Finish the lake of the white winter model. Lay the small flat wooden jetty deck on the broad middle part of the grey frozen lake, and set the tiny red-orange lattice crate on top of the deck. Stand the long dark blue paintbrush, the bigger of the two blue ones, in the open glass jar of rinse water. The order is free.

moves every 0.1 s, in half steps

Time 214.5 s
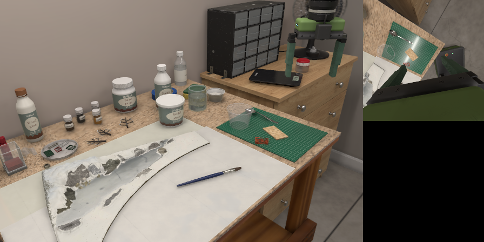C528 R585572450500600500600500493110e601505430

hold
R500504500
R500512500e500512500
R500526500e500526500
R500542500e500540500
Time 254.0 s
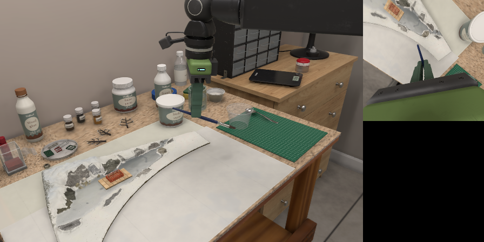C528 R503586422492600499494500600007e529519410

R495490596502532530500
R495488599502534530500
R495486602503534531500
R496482605506532531500
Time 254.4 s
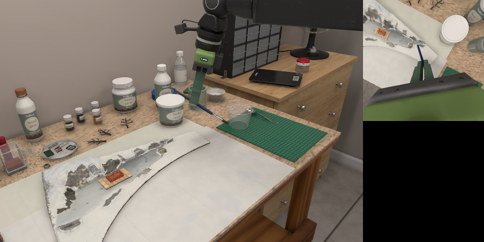C528 R502584439475597503514501599007e539519423

R496480610507532530500
R496476613509532528500
R497472617509534528500
R497470617512534528500
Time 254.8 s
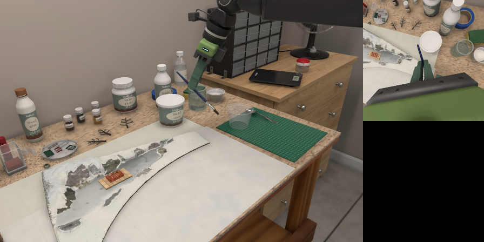C528 R501580457462592512531500595007e547519434

R499466622514534528500
R499464624514534528500
R499462627516532527500
R500460629517532525500
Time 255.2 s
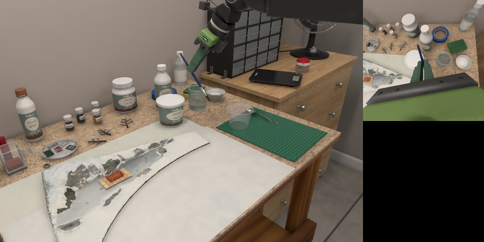C528 R501574481451582529552500586007e552519444

R500458626519532524500
R501456622519532524500
R501460605517526520500
R502468583513520515500
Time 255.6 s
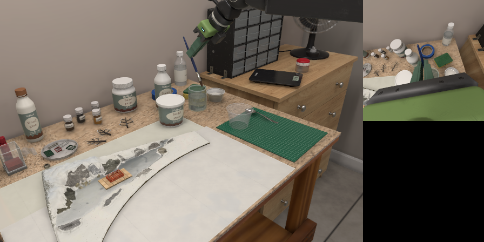C528 R501568499448573544565500576007e554519452

R502478555510514510500
R500488531
hold
R499498504501502501500
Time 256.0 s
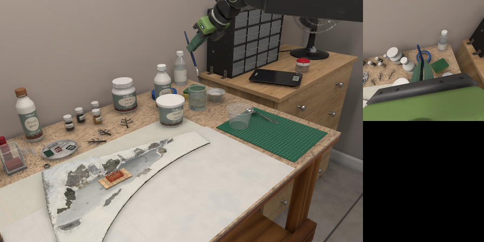C528 R501565507447569550569500572007e554519455

hold
hold
R500500500
hold
R500508500e501510499
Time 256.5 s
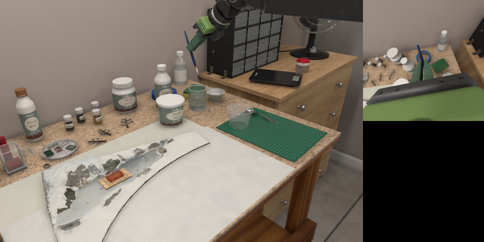C528 R501565507448568551570500572007e554519455

R500522500e501524499
R500540500e500540500
R500556500e497550503
R500570500e494554506
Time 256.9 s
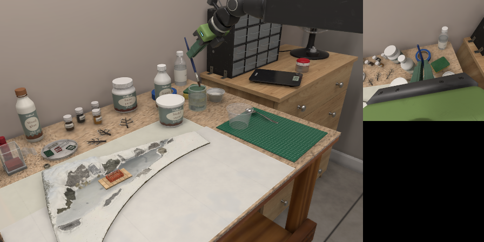C528 R501572507448568551570500572007e554524455

R500570500e494556506
R500566500e497556503
R500564500e499556501
R500562500e500556500
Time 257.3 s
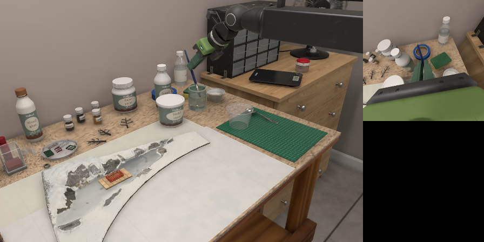C528 R501582507448570550570500572007e554534456

R500560500e500556500
R500554500e503556497
R500540500e506548494
hold
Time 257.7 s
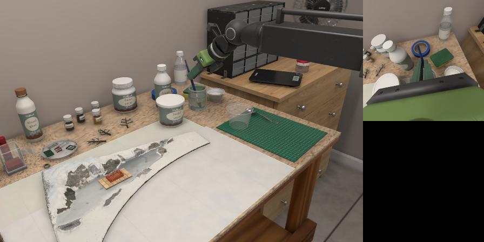C528 R501591507448568551570500572007e554544455

R500508500
hold
hold
hold
R501500501500500500523
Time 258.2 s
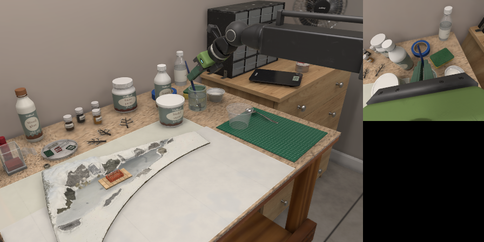C528 R501591507448568551570500572007e554545455

hold
hold
R500500500
R504500496500500500510
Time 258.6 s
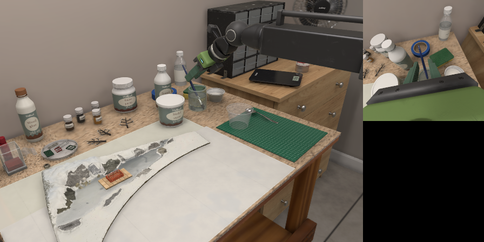C528 R501591507448568551570500572036e554545455

R517500483
R534500466500500500518
R556500446
R569500433500500500515
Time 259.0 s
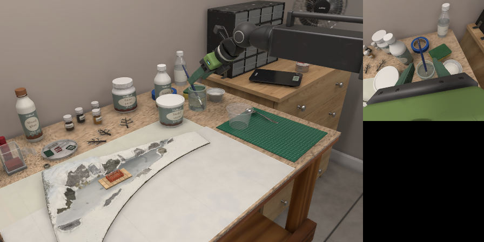C528 R506591502448568551570500572058e559545450

R569500436
R555500447
R536502466
R518502481
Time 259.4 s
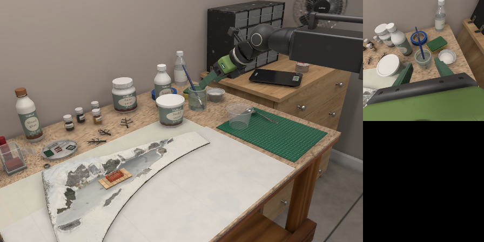C528 R516591492447568551570500572068e569545441

R508502491
R503500497500500500503
hold
hold
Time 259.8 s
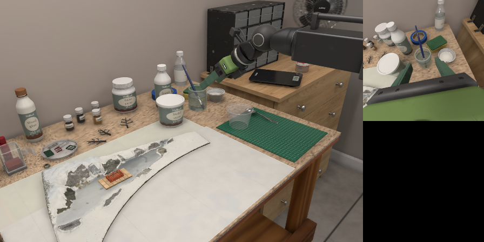C528 R517591491447568551570500572071e571545439

hold
hold
hold
hold
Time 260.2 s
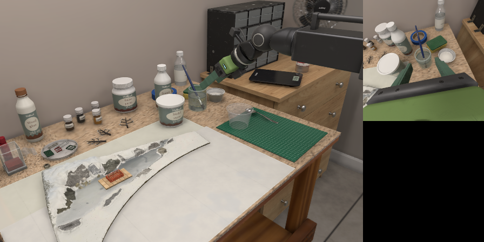C528 R517591491447568551570500572071e571545440

hold
hold
hold
hold
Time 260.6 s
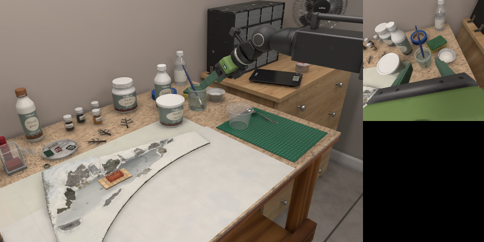C528 R517591491447568551570500572071e571545440

done
